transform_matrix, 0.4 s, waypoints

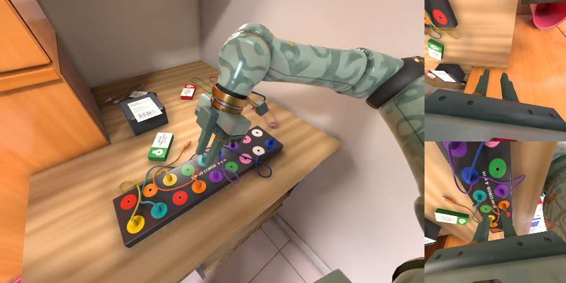R 451 -91 97, -9 40 -91, -97 -24 0, 26. L 452 273 169, 50 0 -87, 0 100 0, 26. Base. Head -20 47. Camera 232 -28 382, 64 -24 -73, -34 -94 0
right matrix: 0.216 -0.972 -0.094 0.451 -0.887 -0.235 0.397 -0.091 -0.408 -0.002 -0.913 0.097; gripper: 0.026
left matrix: -0.869 0.002 0.496 0.452 0.000 1.000 -0.004 0.273 -0.496 -0.003 -0.869 0.169; gripper: 0.026
base: 0.000 0.000 0.000
head: -0.351 0.816

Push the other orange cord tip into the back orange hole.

right matrix: 0.383 -0.923 0.030 0.500 -0.922 -0.384 -0.045 -0.080 0.053 -0.011 -0.999 0.109
left matrix: -0.869 0.003 0.495 0.452 0.001 1.000 -0.005 0.273 -0.495 -0.004 -0.869 0.169
